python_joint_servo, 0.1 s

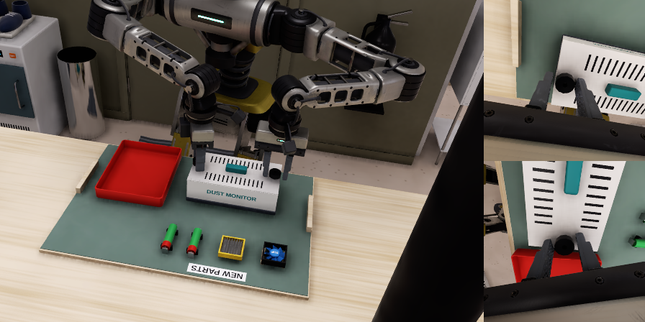R joints 98 -10 -102 72 102 -80 -44, 406 127 937, 0 0 -100, 83 56 0, 35. L joints 81 74 -82 122 87 -91 62, 358 303 938, 1 0 -100, 24 -97 0, 35. Torso joints 402. Camera 1172 513 1614, -74 -27 -62, -40 91 8
right.servo_j([1.711, -0.182, -1.781, 1.248, 1.777, -1.395, -0.770])
right.gripper.move(0.035)
left.servo_j([1.412, 1.297, -1.425, 2.135, 1.526, -1.581, 1.075])
left.gripper.move(0.035)
torso.move(0.402)

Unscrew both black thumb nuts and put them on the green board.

right.servo_j([1.721, -0.185, -1.796, 1.247, 1.794, -1.384, -0.284])
left.servo_j([1.443, 1.299, -1.461, 2.134, 1.534, -1.569, 0.583])
